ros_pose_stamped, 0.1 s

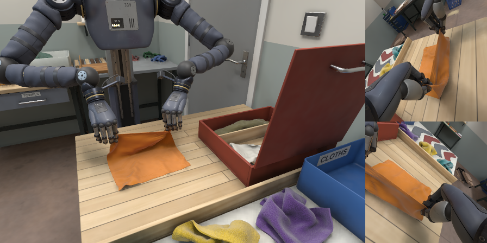R 472 -140 894, -1 7 -100, 99 14 0, 0, tips 15 42 124, 21 51 126, 4 47 125, -12 47 122, -28 49 109. L 470 70 894, 0 -1 -100, -64 76 -1, 0, tips 16 -47 123, 23 -55 127, 4 -45 125, -12 -47 121, -28 -49 109. Base. Camera 1165 -195 1304, -81 37 -46, 41 91 1
right_pose: {position: {x: 0.4725, y: -0.1404, z: 0.8942}, orientation: {x: -0.656, y: -0.754, z: -0.022, w: 0.025}}
right_gripper: {position: 0.0000}
right_thumb: {thumb_x: 0.0147, thumb_y: 0.0423, thumb_z: 0.1244}
right_index: {index_x: 0.0212, index_y: 0.0512, index_z: 0.1259}
right_middle: {middle_x: 0.0044, middle_y: 0.0472, middle_z: 0.1253}
right_ring: {ring_x: -0.0123, ring_y: 0.0465, ring_z: 0.1219}
right_little: {little_x: -0.0279, little_y: 0.0491, little_z: 0.1092}
left_pose: {position: {x: 0.4699, y: 0.0697, z: 0.8940}, orientation: {x: 0.343, y: -0.939, z: 0.003, w: 0.000}}
left_gripper: {position: 0.0000}
left_thumb: {thumb_x: 0.0164, thumb_y: -0.0470, thumb_z: 0.1231}
left_index: {index_x: 0.0227, index_y: -0.0550, index_z: 0.1270}
left_middle: {middle_x: 0.0037, middle_y: -0.0451, middle_z: 0.1247}
left_ring: {ring_x: -0.0123, ring_y: -0.0473, ring_z: 0.1214}
left_little: {little_x: -0.0279, little_y: -0.0492, little_z: 0.1094}
base: {forward: 0.0000, left: 0.0000, turn_left: 0.000}

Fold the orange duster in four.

right_pose: {position: {x: 0.4680, y: -0.1405, z: 0.8891}, orientation: {x: -0.656, y: -0.754, z: -0.021, w: 0.026}}
right_thumb: {thumb_x: 0.0201, thumb_y: 0.0787, thumb_z: 0.1037}
right_index: {index_x: 0.0188, index_y: 0.0286, index_z: 0.1151}
right_middle: {middle_x: 0.0046, middle_y: 0.0377, middle_z: 0.1191}
left_pose: {position: {x: 0.4650, y: 0.0694, z: 0.8888}, orientation: {x: 0.344, y: -0.939, z: 0.003, w: 0.000}}
left_thumb: {thumb_x: 0.0202, thumb_y: -0.0780, thumb_z: 0.1053}
left_index: {index_x: 0.0191, index_y: -0.0285, index_z: 0.1150}
left_middle: {middle_x: 0.0052, middle_y: -0.0366, middle_z: 0.1195}
left_ring: {ring_x: -0.0123, ring_y: -0.0473, ring_z: 0.1215}
left_little: {little_x: -0.0278, little_y: -0.0497, little_z: 0.1094}
base: {forward: 0.0002, left: 0.0000, turn_left: 0.000}
